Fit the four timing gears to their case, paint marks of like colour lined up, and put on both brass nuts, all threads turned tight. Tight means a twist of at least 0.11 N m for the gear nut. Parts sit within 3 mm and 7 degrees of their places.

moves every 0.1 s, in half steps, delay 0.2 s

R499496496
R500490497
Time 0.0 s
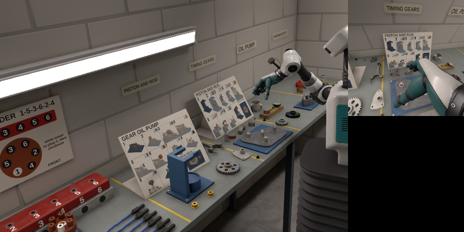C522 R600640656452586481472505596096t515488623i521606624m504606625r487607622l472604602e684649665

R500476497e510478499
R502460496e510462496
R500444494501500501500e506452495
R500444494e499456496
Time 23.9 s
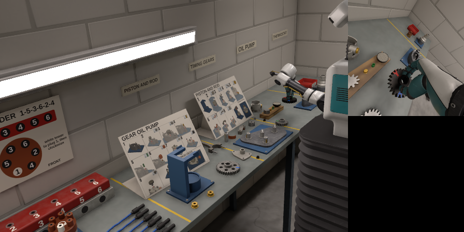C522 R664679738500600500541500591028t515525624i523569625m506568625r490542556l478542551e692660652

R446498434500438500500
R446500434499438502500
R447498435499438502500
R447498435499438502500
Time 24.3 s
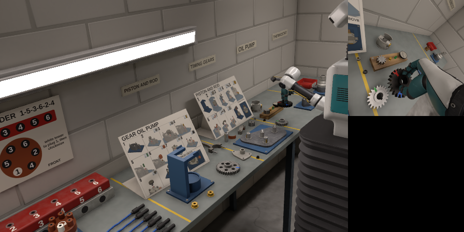C522 R654680726500600500503500600028t515525624i523569625m506568625r490542556l478542551e698666644

R446498434502438501500
R447498433501438503500
R446498434499438502500
R446498434499436502500
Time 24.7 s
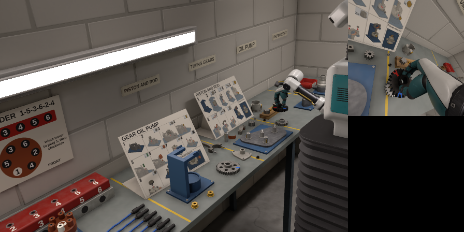C522 R643681713500600500460500592028t515525624i523569625m506568625r490542556l478542551e701670638

R446498434500438500500
R448498434500438500500
R446498434499438502500t502535486r500501500
R446498434499436502500
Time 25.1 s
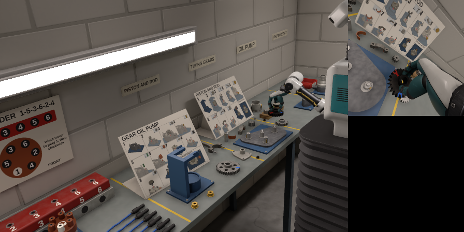C522 R632682701500600500424500566028t515525624i523569625m506568625r490542556l478542551e699672634

R446498434500436500500
R447498433500438500500
R446498434499438502500
R447498435499438502500
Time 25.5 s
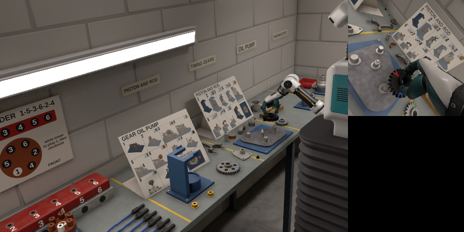C522 R621684687500600500403500526028t514525624i523568625m506568625r490543556l478542551e690674631

R451498438500440500500
R454498443500446500500
R460496449500454500500
R466494458500460500500
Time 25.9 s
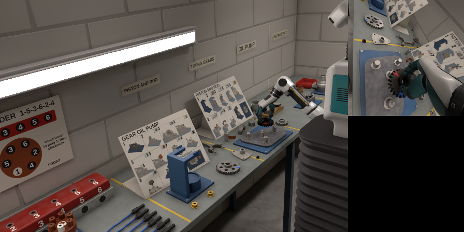C522 R611685675500600500401500484028t514525624i523568625m506568625r490543556l478542551e678674628

R480494472500476500500
hold
hold
hold
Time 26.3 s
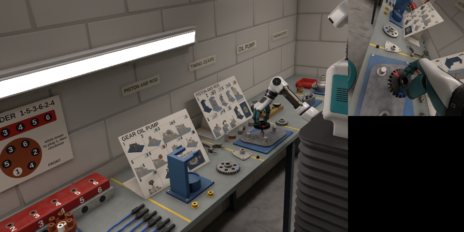C522 R606685670500600500406500466028t514525624i523568625m506568625r490543556l478542551e671673625

hold
hold
hold
hold
hold
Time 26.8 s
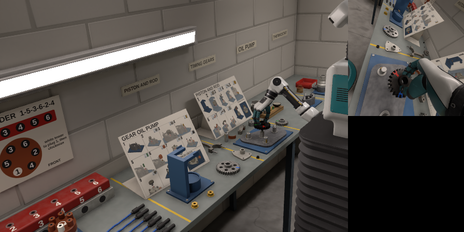C522 R606685670500600500406500467028t514525624i523568625m506568625r490543556l478542551e671673626

R501494496t505535486i498483495
hold
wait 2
R501504496
R503516492
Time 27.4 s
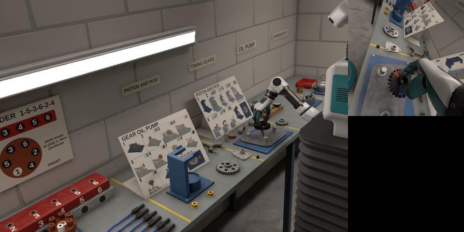C522 R607685670500600500406500467028t515525624i524569625m506568625r490543556l478542551e671673625

R503526492
R501526496500500500500
R501524498
R501520498
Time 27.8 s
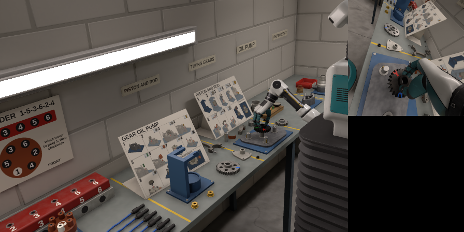C522 R607691669500600500406500467028t515525624i524569625m506568625r490543556l478542551e673674623

R501518498
R501520496
R501510496
hold
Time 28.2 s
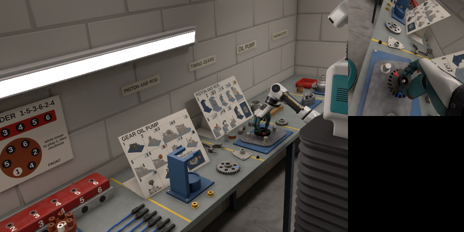C522 R607696669500600500406500467028t515525624i524569625m506568625r490543556l478542551e674675622

hold
hold
R501500496
R501508496
R502510497
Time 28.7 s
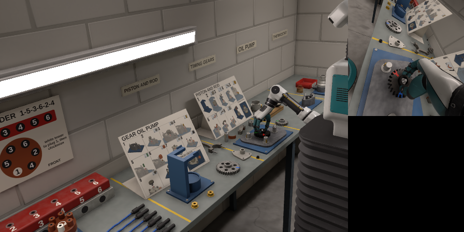C522 R607697669500600500406500467028t514525624i524569625m506568625r490543556l478542551e674675621

R501510496t503527491i499487496m499486495
Rt501509498i500495499m500495499
Rt500499500i500501500m500501500
R502498497t500497500i499503500m500503500
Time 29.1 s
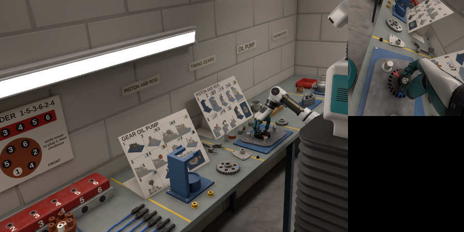C522 R607700669500600500406500467028t514525624i524569625m506568625r490543556l478542551e674675621

R502498497t500496500i499505500m500505500
Rt501492500i500509500m500508500r500498503l500498504
Rt501494500i500505500m501508500r500497504l500499503
Rt501497500i500501500m501507500r500500505l501498506
